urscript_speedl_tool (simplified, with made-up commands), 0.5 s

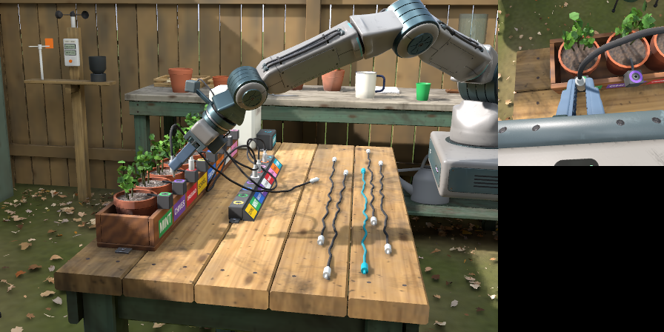R -150 311 1221, -66 73 15, 21 -1 98, 12. Base. Camera 487, 0 25 97, 100 -1 0

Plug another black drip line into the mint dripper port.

speedl(in_tool([-0.006, 0.001, 0.053, 0.04, 0.05, -0.04]), a=5)
rq_move(255)
set_base([0.000, 0.000, 0.000])
